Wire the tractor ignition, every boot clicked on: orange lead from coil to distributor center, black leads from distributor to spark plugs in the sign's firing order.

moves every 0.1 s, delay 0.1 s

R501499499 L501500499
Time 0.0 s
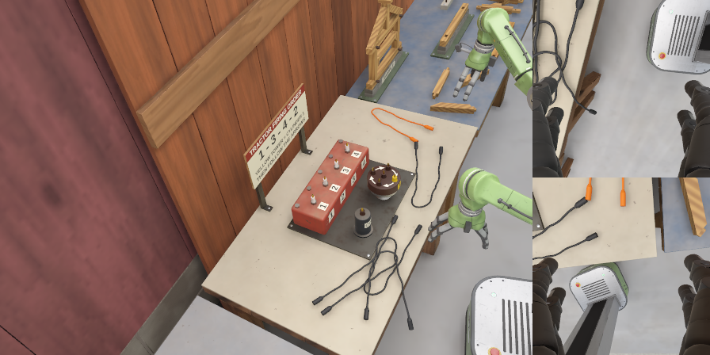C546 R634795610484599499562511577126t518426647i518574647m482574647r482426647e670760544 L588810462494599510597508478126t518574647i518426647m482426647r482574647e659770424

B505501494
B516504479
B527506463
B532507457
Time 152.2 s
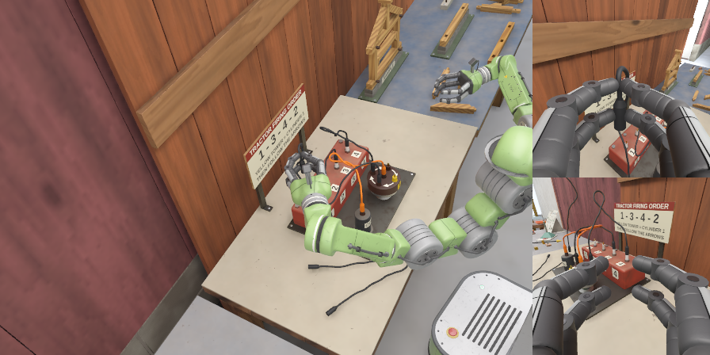C546 R608794606405506469469500595023t519480647i518520646m482519647r482480647e671797549 L485719466487513598599500514000t518506647i518489647m482487646r482511646e549761426

hold
hold
L502499500500499501500
hold
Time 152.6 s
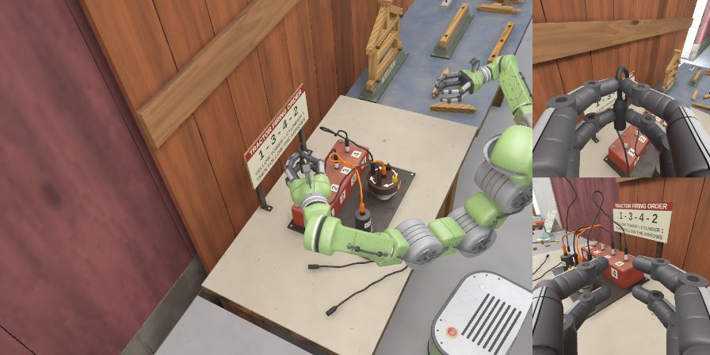C546 R609794606405506469469500595023t519480647i518520646m482519647r482480647e671797549 L485719466487513598599500513000t518506647i518489647m482487646r482511646e549760426

hold
hold
L502511498499497501500
L502525496498492501500
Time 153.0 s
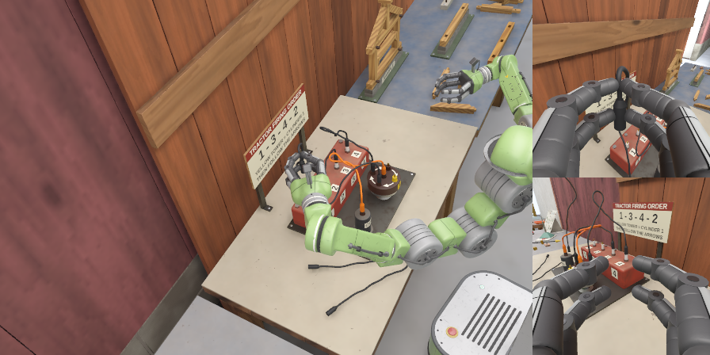C546 R609794606405506469469500595023t519480647i518520646m482519647r482480647e671797549 L485719466486513598599500514000t518506647i518489647m482487646r482511646e549761426

L501536495498488501500
L501543496497486502500
L501548497497484502500
L501550499496483502500
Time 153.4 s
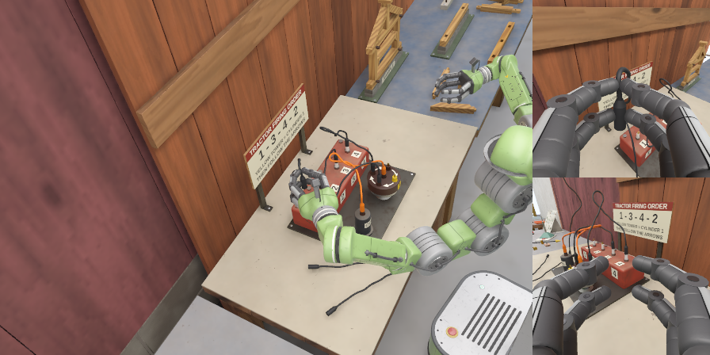C546 R609794606405506469469500595023t519480647i518520646m482519647r482480647e671797549 L485735464470515594595503530000t518506647i518489647m482487646r482511646e558774428

L501551500495483503500
L498550502495484505500
L486545508494488507500
L474538515494492508500
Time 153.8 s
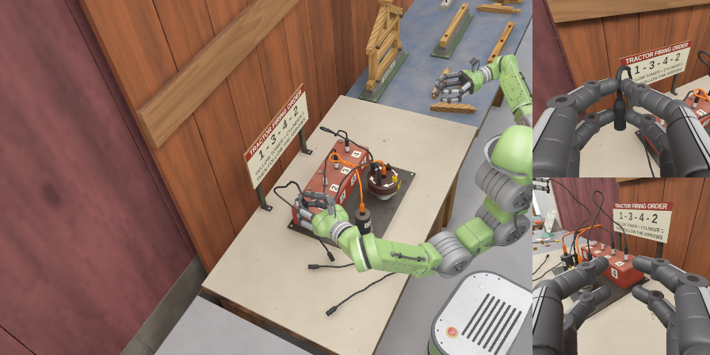C546 R609794606405506469469500595023t519480647i518520646m482519647r482480647e671797549 L483757464445519582584511554000t518506647i518489647m482487646r482511646e574792436

L466532521495496507500
L463527525496500507500
L468525530498503507500
L476525535500506506500
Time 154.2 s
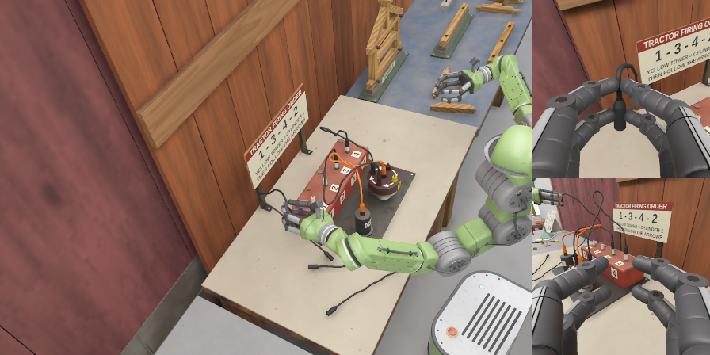C546 R609794607405506469469500595023t519480647i518520646m482519647r482480647e671797549 L469772473438518576578525557000t518506647i518489647m482487646r482511646e573798441

L487522541503510503500
L497517547506512500500
L503513551508513498500
L505511551509513497500
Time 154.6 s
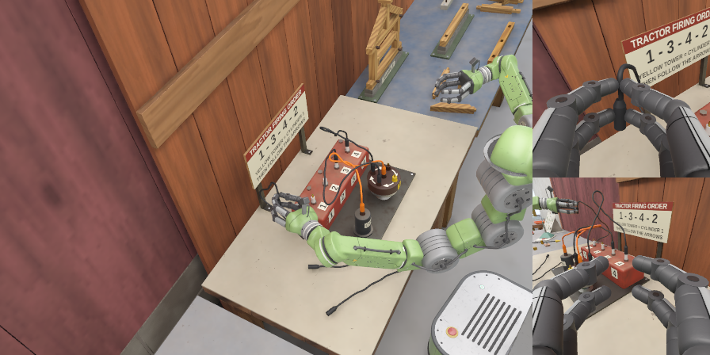C546 R609794606405506469469500595023t519480647i518520646m482519647r482480647e671797549 L463782491448512585584526548000t518506647i518489647m482487646r482511646e568800446

L506511551509513496500
L507510551508513495500
L508510550508512495500
L508512550508512495500
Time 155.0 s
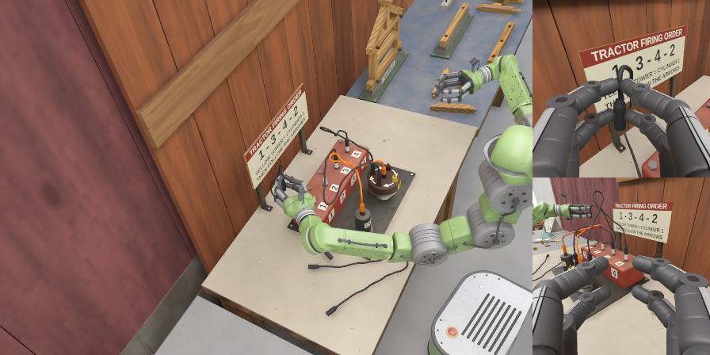C546 R609794606405506469469500595023t519480647i518520646m482519647r482480647e671797549 L467787515466504594593516533000t518506647i518489647m482487646r482511646e563800452

L509515549508511495500
L511518546507510495500
L516526537504508497500
L523532527502506499500
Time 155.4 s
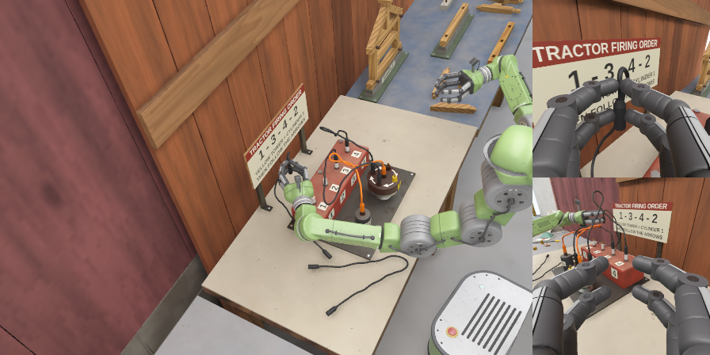C546 R609794606405506469469500595023t519480647i518520646m482519647r482480647e671797549 L472794537483495598598505518000t518506647i518489647m482487646r482511646e558800459

L533530515501504499500
L540524505500503500500
L540514499500503501500
L536505496500503500500
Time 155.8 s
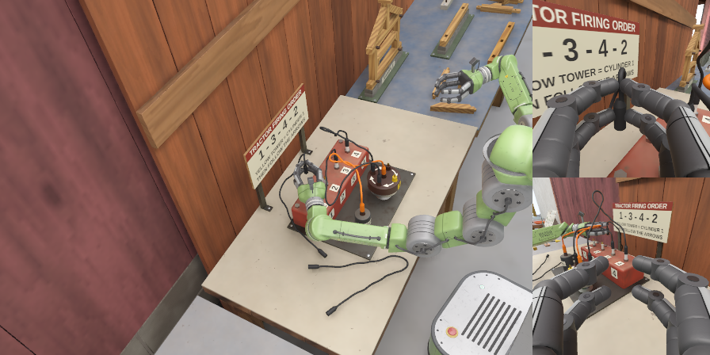C546 R609794607405506469469500595023t519480647i518520646m482519647r482480647e671797549 L485807544489493599599503511000t518506647i518489647m482487646r482511646e566806461

L528500496500503500500
L520500496
L510500497
L503499499
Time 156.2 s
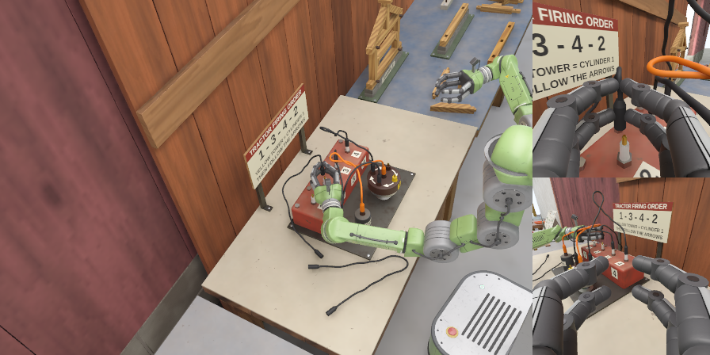C546 R609794607405505469469500595023t519480647i518520646m482519647r482480647e671797549 L498809542492494600600504508000t518506647i518489647m482487646r482511646e577810458

hold
L501499499
hold
hold
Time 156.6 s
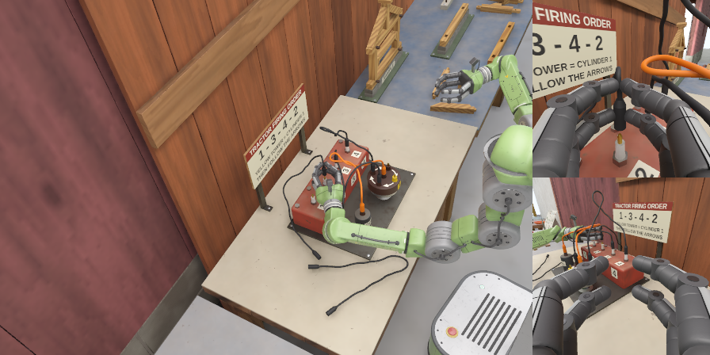C546 R609794607405505469469500595023t519480647i518520646m482519647r482480647e671797549 L498809542493494600600504508000t518506647i518489647m482487646r482511646e577810458

hold
hold
hold
hold
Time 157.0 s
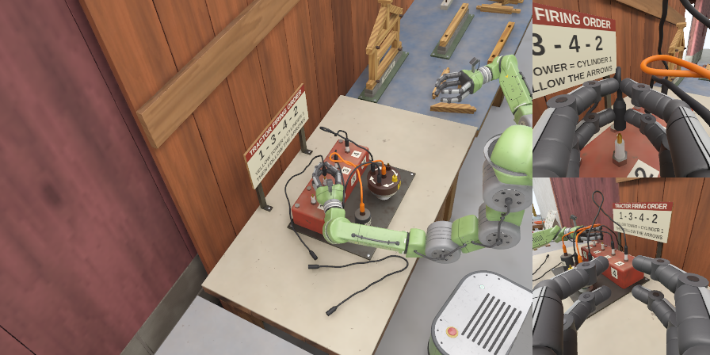C546 R609794607405505469469500595023t519480647i518520646m482519647r482480647e671797549 L499809542493493600600504508000t518506647i518489647m482487646r482511646e577810458

hold
hold
hold
hold
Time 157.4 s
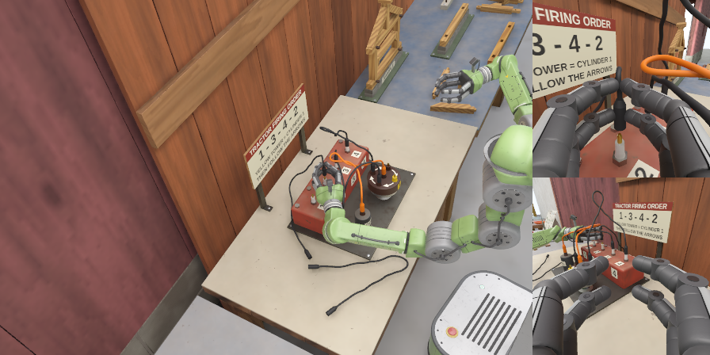C546 R609794607405505469469500595023t519480647i518520646m482519647r482480647e671797549 L499809542493493600600504508000t518506647i518489647m482487646r482511646e577810458

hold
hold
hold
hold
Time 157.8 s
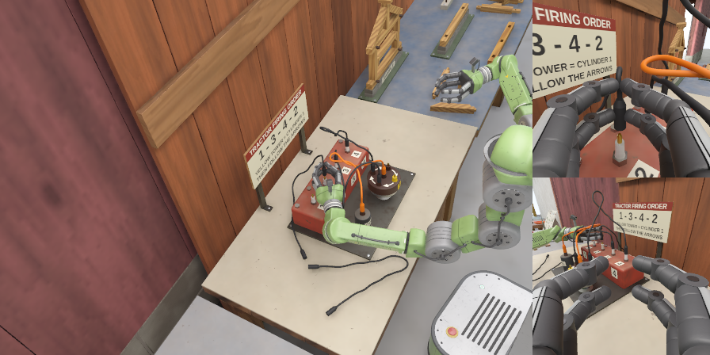C546 R609794607405505469469500595023t519480647i518520646m482519647r482480647e671797549 L499809542493493600600504508000t518506647i518489647m482487646r482511646e577810458

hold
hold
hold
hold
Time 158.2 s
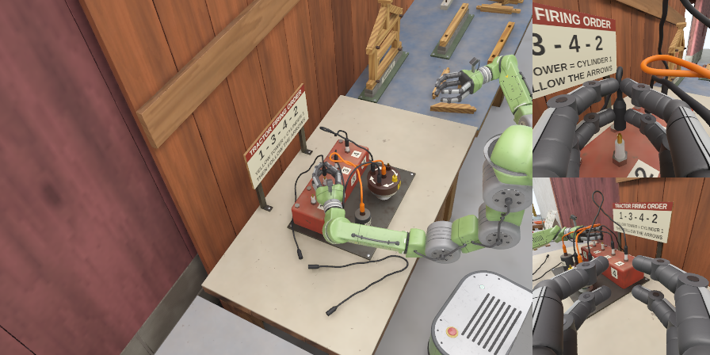C546 R609794607405505469469500595023t519480647i518520646m482519647r482480647e671797549 L499809542493493600600504508000t518506647i518489647m482487646r482511646e577810458

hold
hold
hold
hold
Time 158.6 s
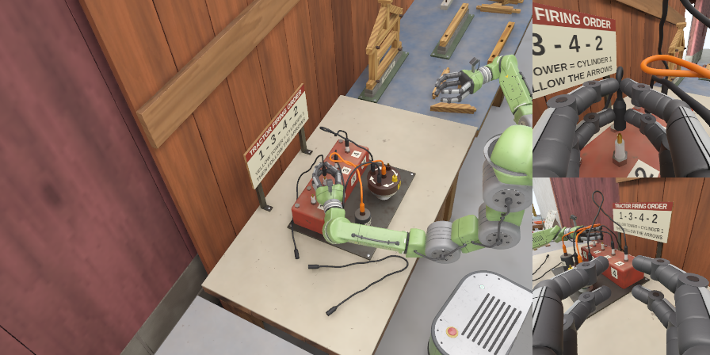C546 R609794607405505469469500595023t519480647i518520646m482519647r482480647e671797549 L499809542493493600600504508000t518506647i518489647m482487646r482511646e577810458

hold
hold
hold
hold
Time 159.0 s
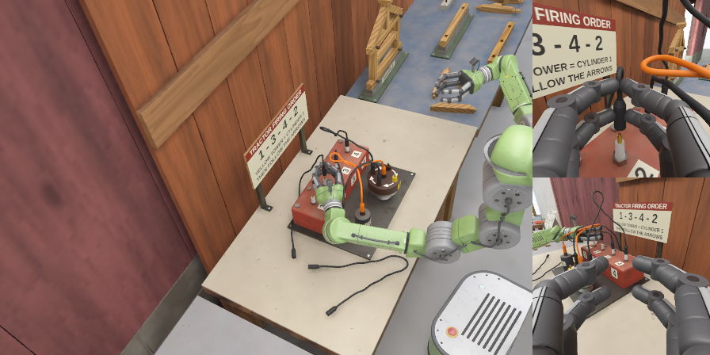C546 R609794607405505469469500595023t519480647i518520646m482519647r482480647e671797549 L499809542493493600600504508000t518506647i518489647m482487646r482511646e577810458

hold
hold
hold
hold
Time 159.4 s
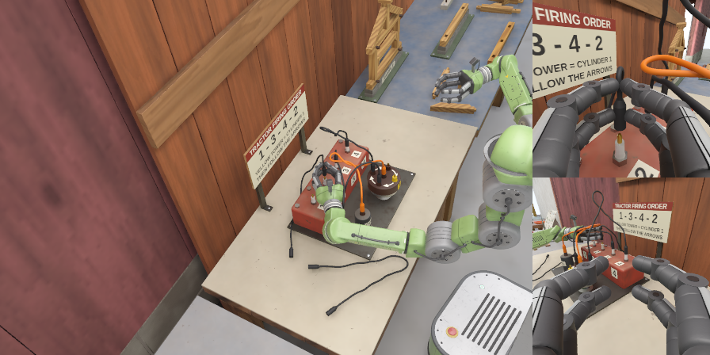C546 R609794607405505469469500595023t519480647i518520646m482519647r482480647e671797549 L499809542493493600600504508000t518506647i518490647m482487646r482511646e577810458

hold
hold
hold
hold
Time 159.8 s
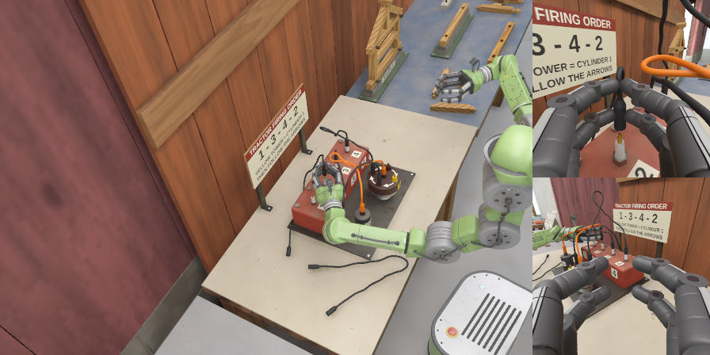C546 R609794607405505469469500595023t519480647i518520646m482519647r482480647e671797549 L499809542493493600600504508000t518506647i518490647m482487646r482511646e577810458

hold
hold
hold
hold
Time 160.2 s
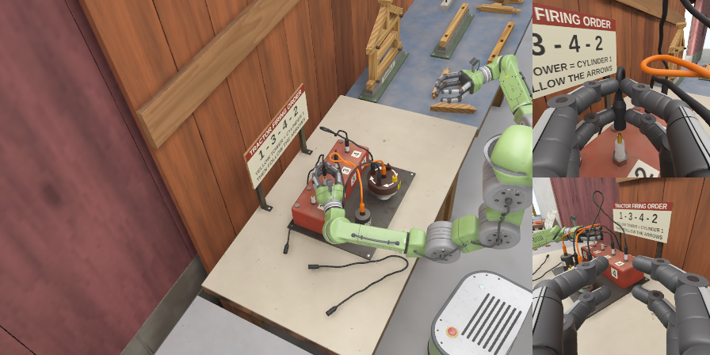C546 R609794607405505469469500595023t519480647i518520646m482519647r482480647e671797549 L499809542493493600600504508000t518506647i518490647m482487646r482511646e577810458

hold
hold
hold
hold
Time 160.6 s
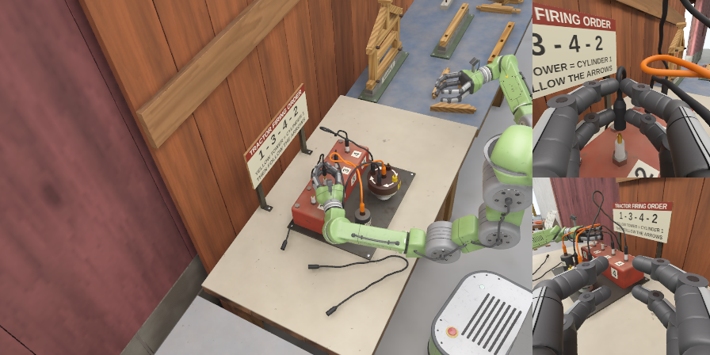C546 R609794607405505469469500595023t519480647i518520646m482519647r482480647e671797549 L499809542493493600600504507000t518506647i518490647m482487646r482511646e577810458

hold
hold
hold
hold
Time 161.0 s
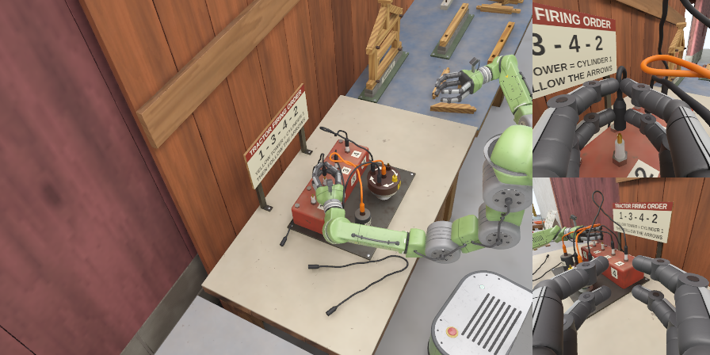C546 R609794607405505469469500595023t519480647i518520646m482519647r482480647e671797549 L499809542493493600600504507000t518506647i518490647m482487646r482511646e577810458

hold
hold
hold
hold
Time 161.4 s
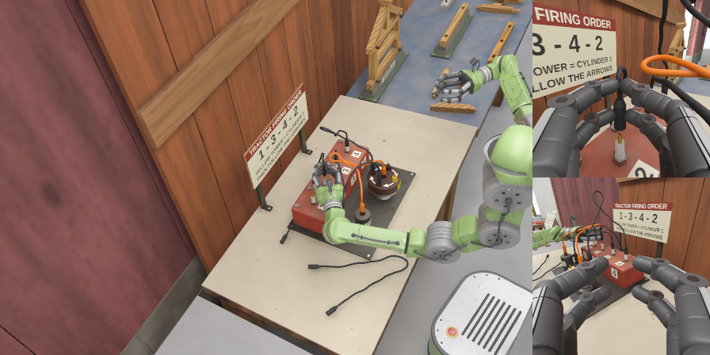C546 R609794607405505469469500595023t519480647i518520646m482519647r482480647e671797549 L499809542493493600600504507000t518506647i518490647m482487646r482511646e577810458

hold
L500502500
L500504500
L500506500
L501507499
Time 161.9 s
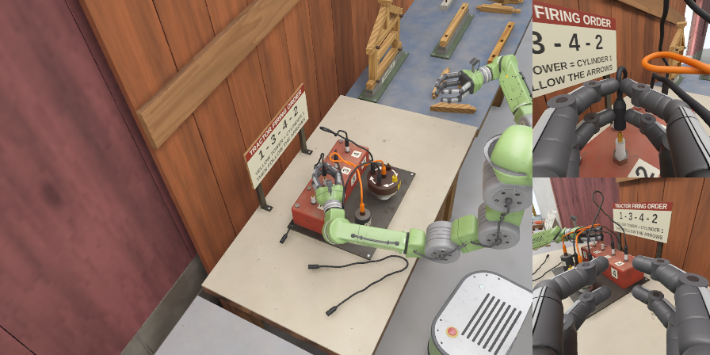C546 R609794607405505469469500595023t519480647i518520646m482519647r482480647e671797549 L498810542493493600600504507000t518506647i518490647m482487646r482511646e577810458

L501507499
L501507499
L501508499
L501510499
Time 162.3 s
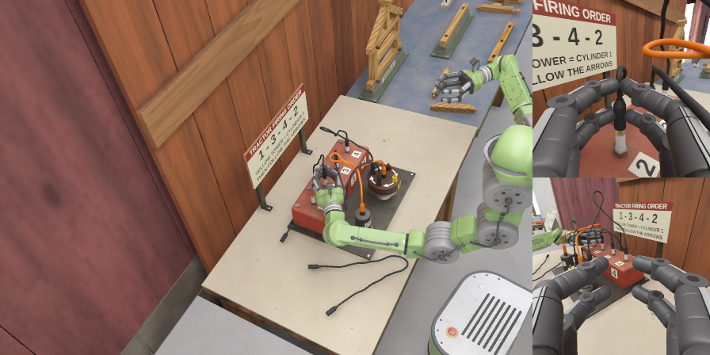C546 R609794607405505469469500595023t519480647i518520646m482519647r482480647e671797549 L498813542493493600600504507000t518506647i518490647m482487646r482511646e577811458

L500512499
L500514500500500499500
L501516500
L501519499m500538476
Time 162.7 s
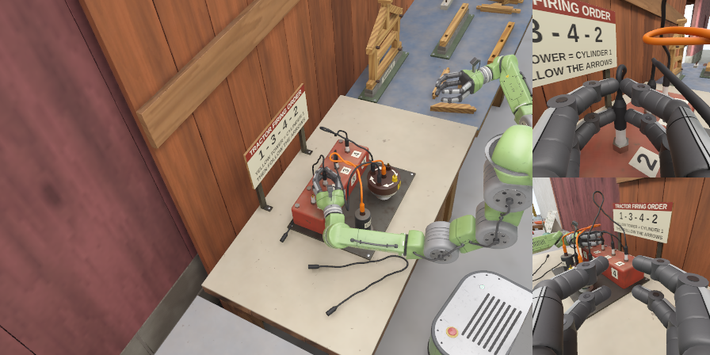C546 R609794606405505469469500595023t519480647i518520646m482519647r482480647e671797549 L498815542493492599600504508000t518506647i518490647m482487646r482511646e576811459

L501520500
L501518500
L501508502t499472482i500539474m500534479r500466479
L501501503t499476486i500534480m500527485r500471484
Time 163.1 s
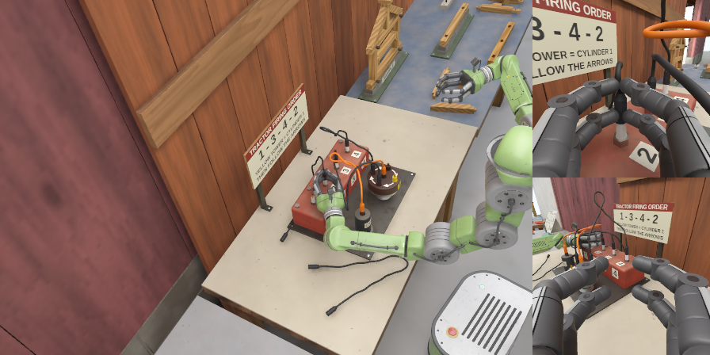C546 R609794606405505469469499595023t519480647i518520646m482519647r482480647e671797549 L498817541492491599600504508000t519505647i518490647m482490645r482510645e575811458

L501500503t499480489i500528484m500522489r500477488
Lt499484492i500522489m500516493r500483492
L501501503t499489495i500516493m500509497r500489496
Lt499492497i500511496m500505499r500494499
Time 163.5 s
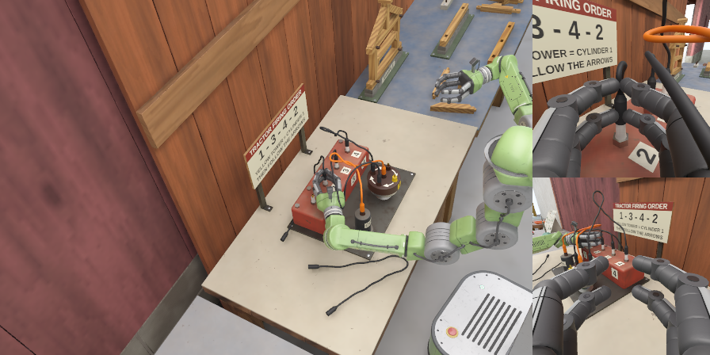C546 R609794606405505469469500595023t519480647i518520646m482519647r482480647e671797549 L498816541493493599600503508000t519506647i518490647m482490645r482510645e576811458

Lr500493498
hold
L501498503t500494497
L501497503
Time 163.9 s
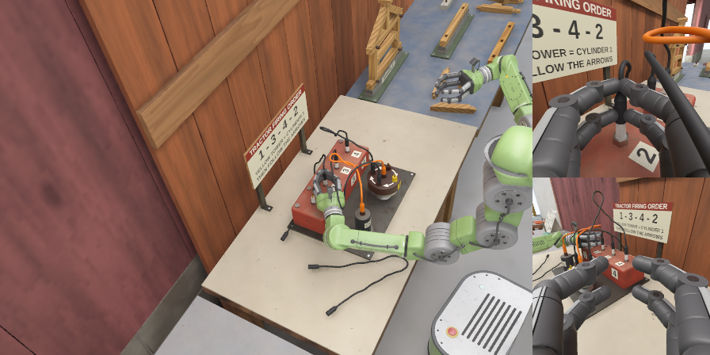C546 R609794606405506469469500595023t519480647i518520646m482519647r482480647e671797549 L498816541493493600600503508000t518504647i518492647m482489645r482511646e576811458

L501497503
hold
Lm500506498
hold
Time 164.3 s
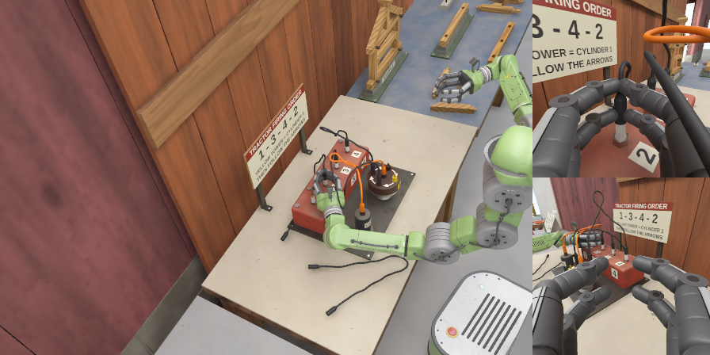C546 R609794606405506469469500595023t519480647i518520646m482519647r482480647e671797549 L498816541493494600600503508000t519504647i518492647m482489645r482511646e576811458

Lt500497499i500506498m500502500r500496499
L501499502t500502499i500501499m500500499r500499500
L501500501t500510500i500494500m500496501r500504501
L501500500t500514500i500489500m500494501r500508501
Lt500512500m500493501
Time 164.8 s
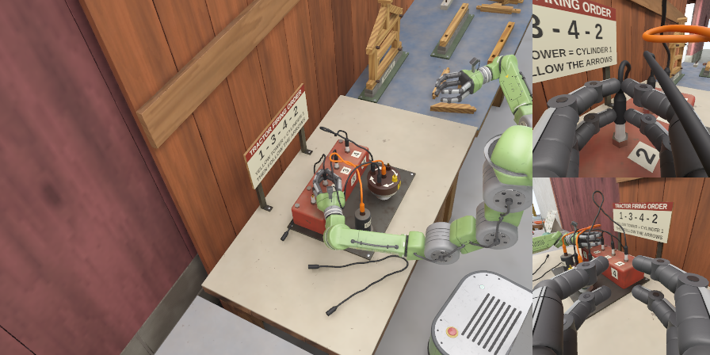C546 R609794606405505469469500595023t519480647i518520646m482519647r482480647e671797549 L498816541493493600600503507004t519510646i518490646m482486646r482512646e576811458

Lm500495501r500506500
L501498499t500502500r500502500
L501495497m500499500
L501493495
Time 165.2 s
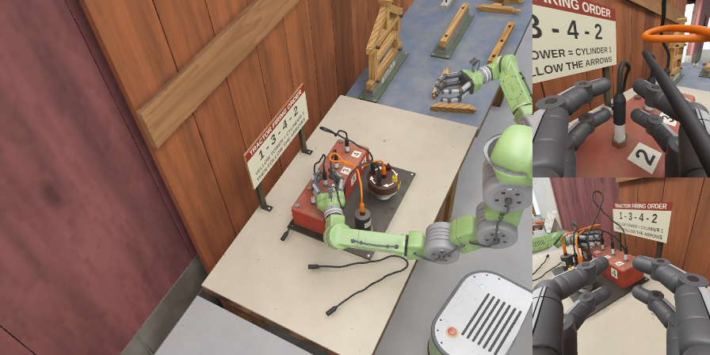C546 R609794607405505469469500595023t519480647i518520646m482519647r482480647e671797549 L498816542493493600600503507022t519519647i518481647m482481647r482519647e577811458

L501491491m500501500
L501489486t500501500i500499500m500499500r500501500
L498490478497501501500
L493490470494501502500m500499500
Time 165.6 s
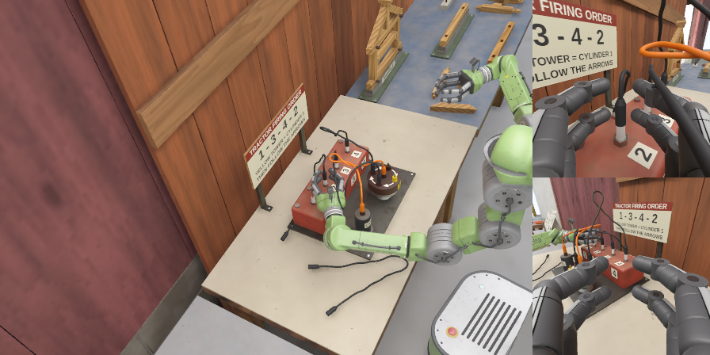C546 R609794607405505469469500595023t519480647i518520646m482519647r482480647e671797549 L498812537493494600600503507023t519519647i518481647m482481647r482519647e578811457

L485492464490502503500
L477495461486504504500
L470495463483505505500
L467493464483505505500
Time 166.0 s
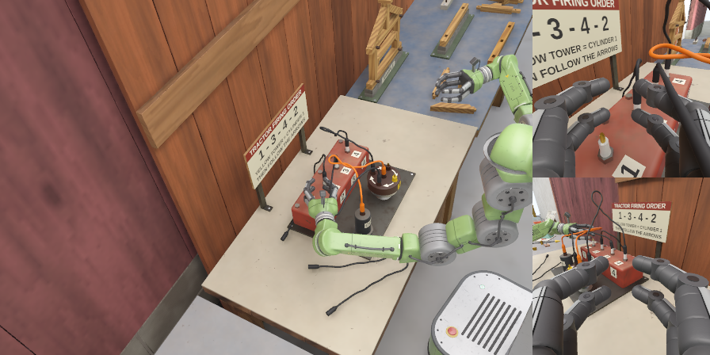C546 R610795608405505469469500595023t519480647i518520646m482519647r482480647e672797549 L491811526496513599599510503025t518521647i518480647m482480647r482520647e572807454

L469493463484506504500t500499500
L473496469484507503500
L475500484483506504500
L477504492481505505500
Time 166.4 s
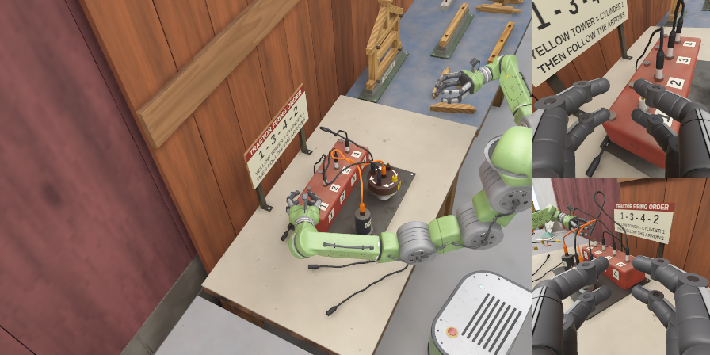C546 R608794605405506469469499595023t519480647i518520646m482519647r482480647e671797548 L477810512499537593598518494024t518520647i518480647m482480647r482520647e556797451

L478507495481505505500
L479508493481504505500
L481509491481503506500
L484511492482504506500
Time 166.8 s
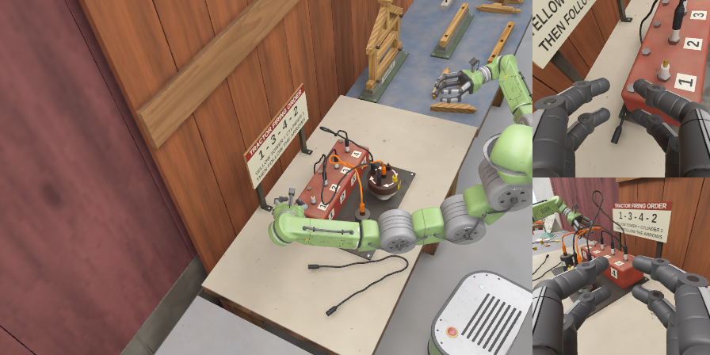C546 R609795607405505469469500595023t519480647i518520646m482519647r482480647e671797549 L467815510502561579596522480024t518520647i518480647m482480647r482520647e543785453

L489512496482504505500
L493512500482503505500
L496514503481503506500
L497516504481504506500
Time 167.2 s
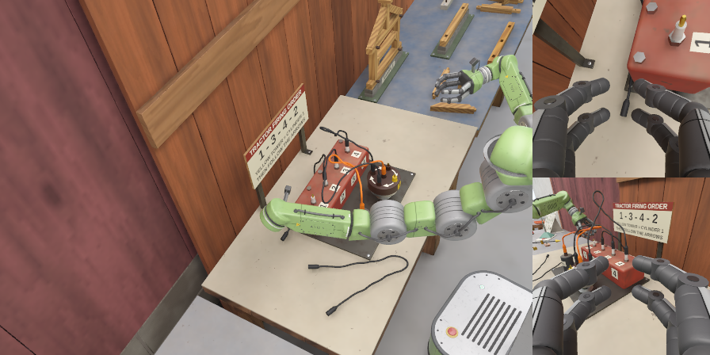C546 R609794606405506469469500595023t519480647i518520646m482519647r482480647e671797549 L462821508500580560592523469024t518520647i518480647m482480647r482520647e538779458

L499518504482504505500
L499519503482503505500
L500521504482503506500
L501522505482504506500
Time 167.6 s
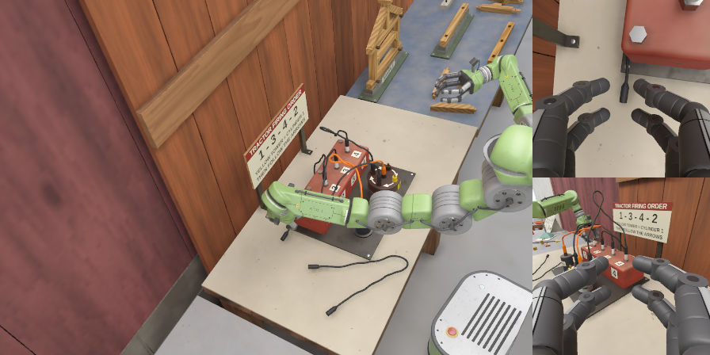C546 R609794606405505469469500595023t519480647i518520646m482519647r482480647e671797549 L460830509496593536588521457024t518520647i518480647m482480647r482520647e537779466

L502523505483504505500
L502520505486503504500
L501511503492501503500
hold
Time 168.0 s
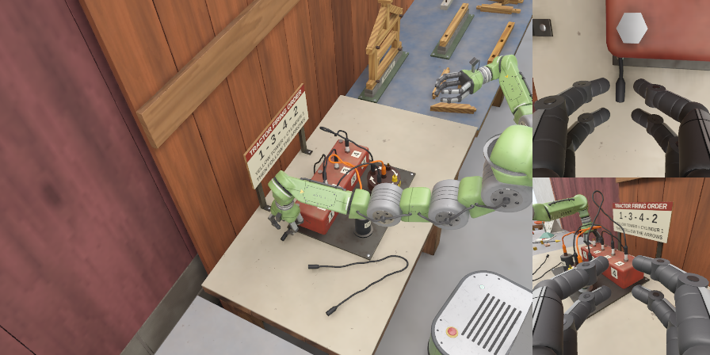C546 R609794607405505469469500595023t519480647i518520646m482519647r482480647e671797549 L460840510490598515584516448024t518520647i518480647m482480647r482520647e539780474

hold
L502499499
L501501500
L500512501500501500500
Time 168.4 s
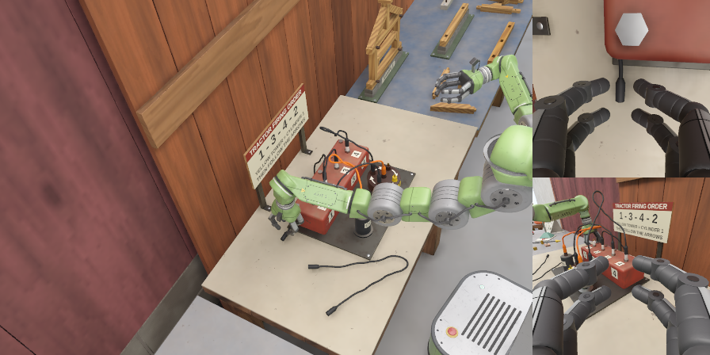C546 R609794606405505469469500595023t519480647i518520646m482519647r482480647e671797549 L460840510489598514584517448024t518520647i518480647m482480647r482520647e540780474

L498522502500502500500
L498524502
L498521502
L500514501
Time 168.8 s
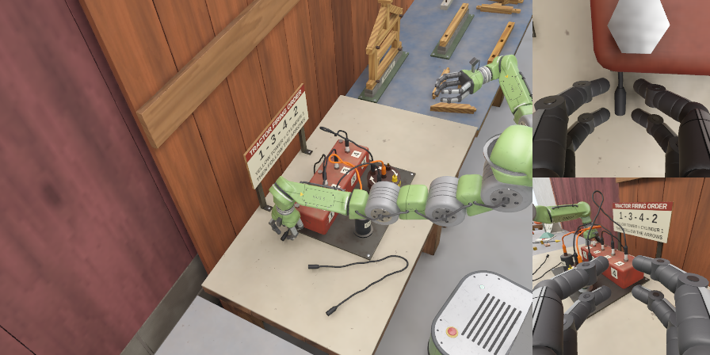C546 R609794607405505469469500595023t519480647i518520646m482519647r482480647e671797549 L459849511490599514583516447024t518520647i518480647m482480647r482520647e538780475

L501506500
L501502500
hold
hold
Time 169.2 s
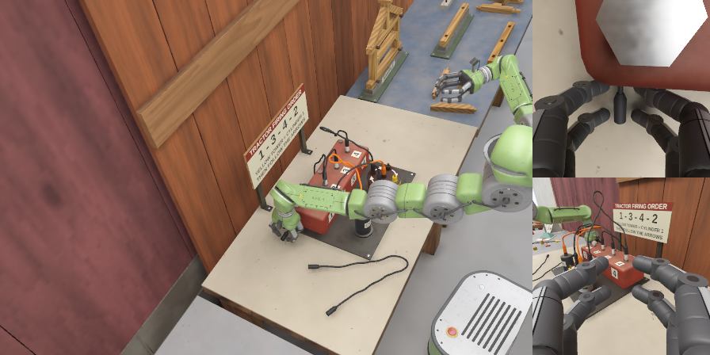C546 R609794606405505469469500595023t519480647i518520646m482519647r482480647e671797549 L459852512489598514583516447024t518520647i518480647m482480647r482519646e537779476

Lt500497500i500504500m500503500r500498501
Lt500495500i500506500m500505500r500496501
Lt500495500m500505500r500496500
Lt500495500i500505500m500505500r500495500
Lt500498499i500503499m500503499r500497499
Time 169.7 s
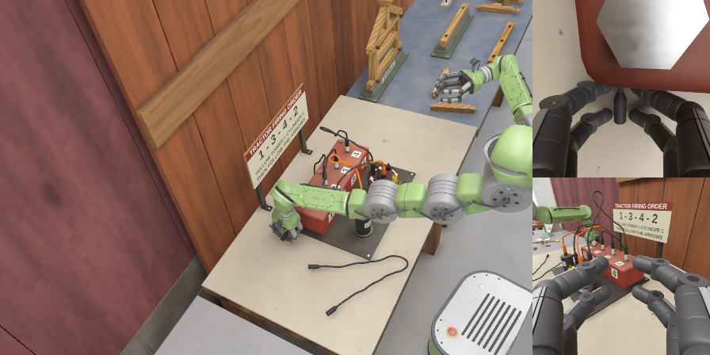C546 R609794606405505469469500595023t519480647i518520646m482519647r482480647e671797549 L459852512489599514583516447015t518515647i518485647m482484647r482516647e537779476

Lt500495498i500509497m500508497r500492498
Lt500492496i500513494m500513494r500487495
Lt500490496i500515493m500516493r500485494
L501499498500499500500r500485494
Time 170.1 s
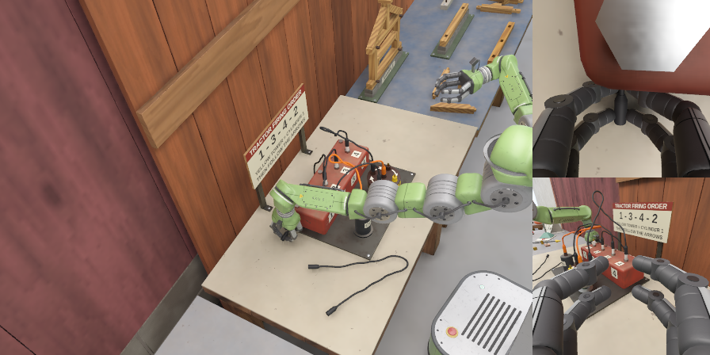C546 R609794607405505469469500595023t519480647i518520646m482519647r482480647e671797549 L459853512489598514583516447003t518510645i518491645m482487646r482513646e537779476

L501499493499494499500t500492497
L501499487498489497500m500515494
L502499483498486496500i500513494
L504499482498485496500r500485494
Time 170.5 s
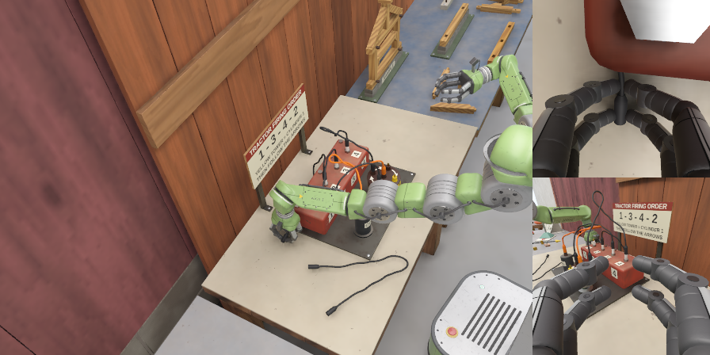C546 R609794607405505469469500595023t519480647i518520646m482519647r482480647e671797549 L459853509490599511588514454003t518510645i518491645m482487645r482512646e536778475

L505499483497484496500
L506499484497483496500m500516494
L508499486497483496500
L510500487497484495500
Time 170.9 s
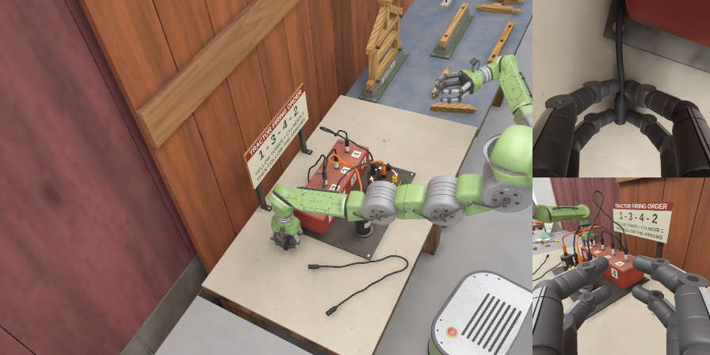C546 R609794606405505469469500595023t519480647i518520646m482519647r482480647e671797549 L460852502494600505597507477003t518510645i518491645m482487646r482512646e536777474

L511501489497486496500t500492497
L510501491498488497500e503504498
L507502494499493498500t500496498i500508496m500511496r500490496e502503499
L504502497t500503500i500499499m500502499r500499499e500500500
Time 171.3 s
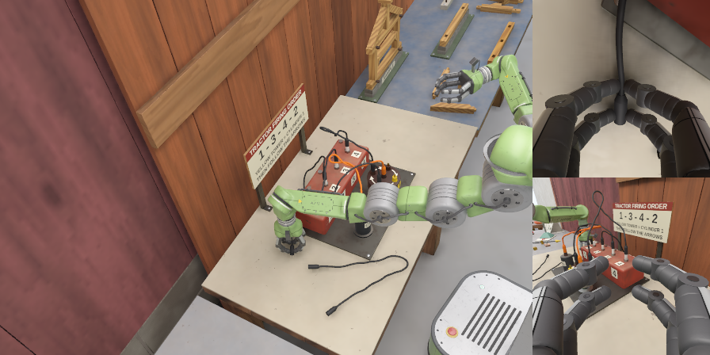C546 R609794607405505469469500595023t519480647i518520646m482519647r482480647e671797549 L463853497499600501600501498003t518509645i518491645m482487646r482512646e537778473

Lt500508501i500492501m500495500r500505500e499499501
L502502499t500509502i500490502m500495501r500506501
Lm500495501r500506501
Lt500504501i500496501m500496501r500505501
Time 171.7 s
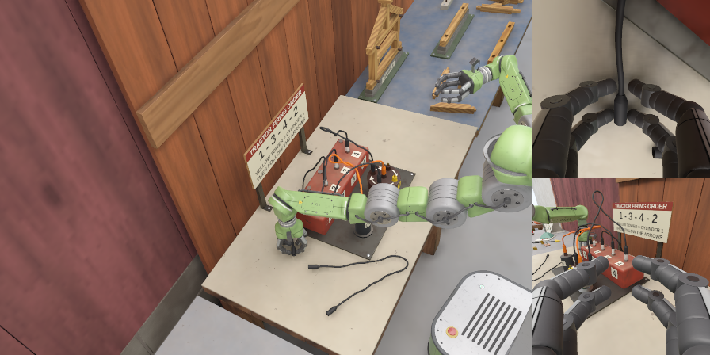C546 R609794607405505469469500595023t519480647i518520646m482519647r482480647e671797549 L464853496500600500600500500014t518515646i518485646m482484646r482515646e537778472

L502501500500500500500m500496501r500504501
Li500498501r500503501
L501501500r500503501
hold
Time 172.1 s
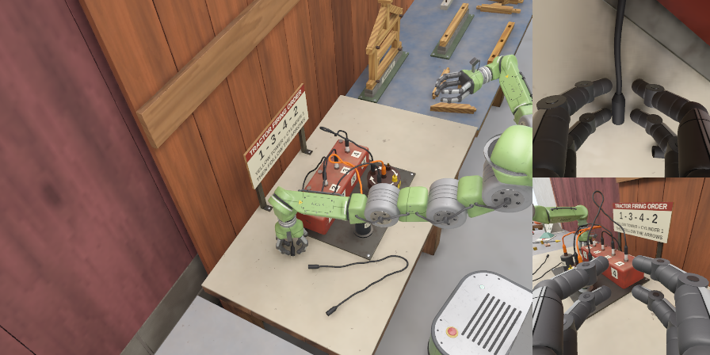C546 R609794606405505469469500595023t519480647i518520646m482519647r482480647e671797549 L464853496500600500600500501020t518518646i518483646m482482646r482518646e537778472

Li500497501
hold
L501501503
L500500507r500502501
L500501509i500497500
